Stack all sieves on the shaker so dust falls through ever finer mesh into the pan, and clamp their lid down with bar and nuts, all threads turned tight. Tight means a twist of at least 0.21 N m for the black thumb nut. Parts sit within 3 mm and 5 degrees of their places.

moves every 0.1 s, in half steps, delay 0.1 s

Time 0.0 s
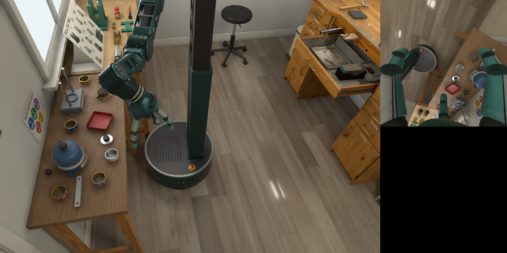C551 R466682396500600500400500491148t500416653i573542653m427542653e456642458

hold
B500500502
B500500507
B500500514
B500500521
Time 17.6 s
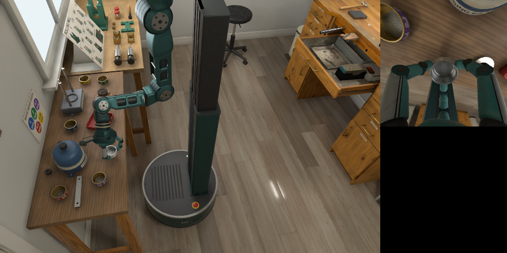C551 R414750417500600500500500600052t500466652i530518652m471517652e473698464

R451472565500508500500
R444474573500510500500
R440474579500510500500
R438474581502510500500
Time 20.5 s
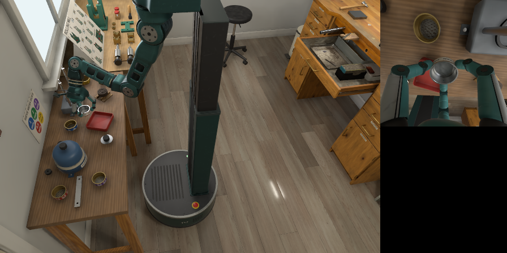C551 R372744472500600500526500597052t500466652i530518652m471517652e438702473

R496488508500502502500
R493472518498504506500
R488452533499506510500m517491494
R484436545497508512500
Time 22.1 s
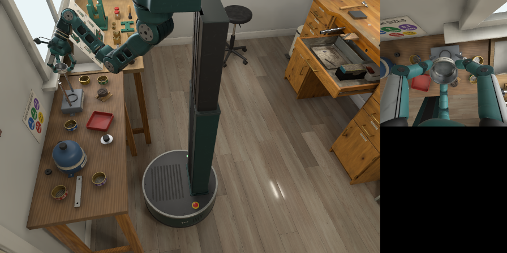C551 R347700501473596494540517590052t500466652i530517652m471517652e418683493

R474492493
R488496499
R496498500500500502500
hold
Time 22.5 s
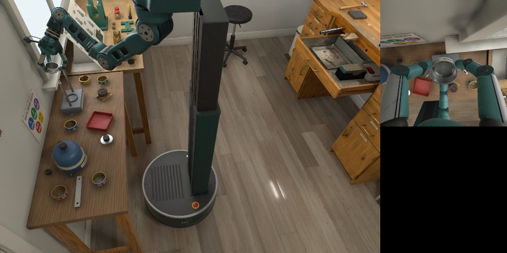C551 R339698499472596494539517591052t500466652i530517652m471517652e413679493

hold
hold
hold
R504510502500500496500
R506524502501500490500
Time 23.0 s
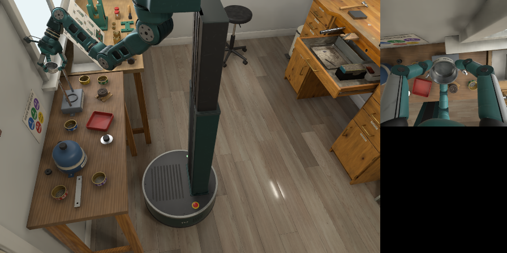C551 R339698499471596494539517591052t500466652i530517652m471517652e414679493

R510542503505500482500
R512556503507500476500t500513496m517492495
R514562503507500474500
R514560503507500474500
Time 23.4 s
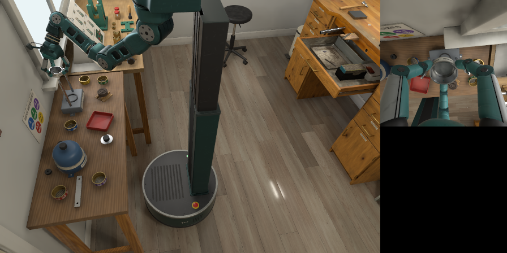C551 R342709500486599498541508591052t500466652i530517652m471517652e412678491

R512552501505500480500
R508546502503500488500
R504560500
R500578500m517491494
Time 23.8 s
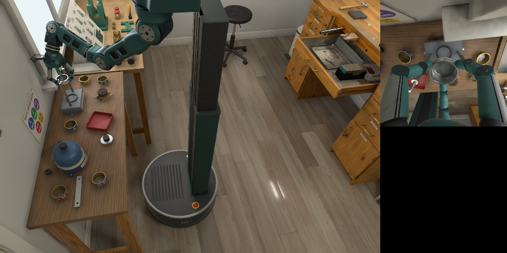C551 R344719501499600501541500591052t500466652i530518652m471517653e411678490

R500586500
R500580500
R500562500
R500542500
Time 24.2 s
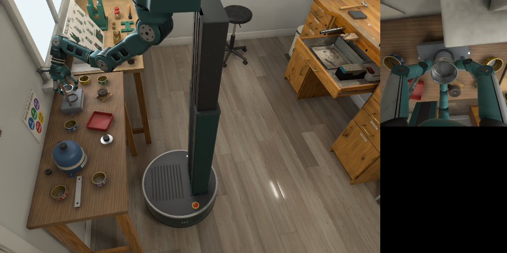C551 R345739501500600501541499591052t500466652i530518652m471517653e412680490

R500524500
R500510500
R500502500m517492494
Rm517492494
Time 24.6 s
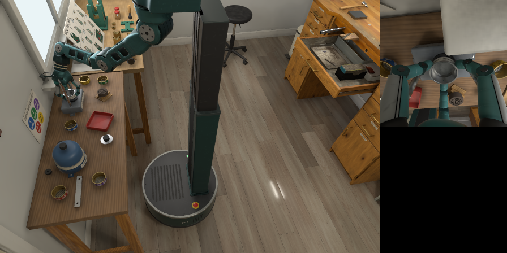C551 R345744501499600501541499591052t500466652i530518652m471517653e412680490

Rm517492494
Rm517492494
Rm517492494
Rm517492494
Rm517492494
Rm517492494
R500500498m517492494
R502506500500500498500m517492494
R502512500500500496500m517492494
R500512500m517492494
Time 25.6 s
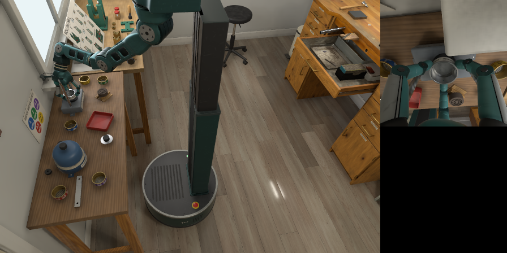C551 R345745501500600501541499591052t500466652i530517652m471517653e412679490

R500512500500500498500m517492494
R500508500m517492494
R500504500m517492494
R500502500m517492494
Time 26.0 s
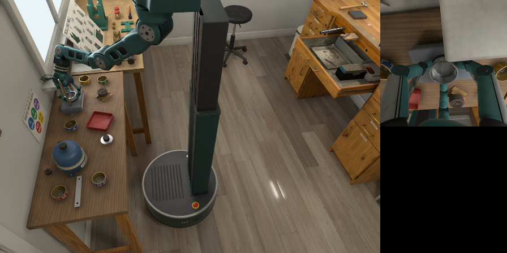C551 R345747501502600501541499591052t500466652i530518652m471517653e411677490

Rm517492494
Rm517492494
Rm517492494
Rt500510497i487493496m513494496
Rt500503499i495497499m505498499
Rt500499500i501500500m499500500
Rt500499500m499501500
Rt500498500i501501500m498501500
Rt500498500i502501500m498501500
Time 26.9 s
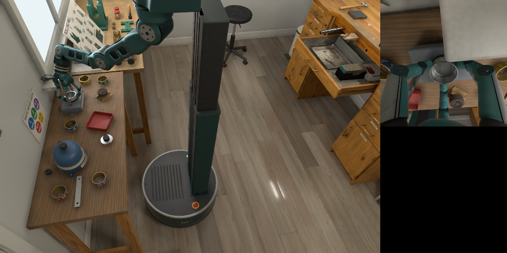C551 R345747501501600501541499591055t500464652i532518652m469518653e411677490

Rt500494500i505503500m494503500
R500500500t500489501i509505500m490506500
Rt500491500
Ri505503500
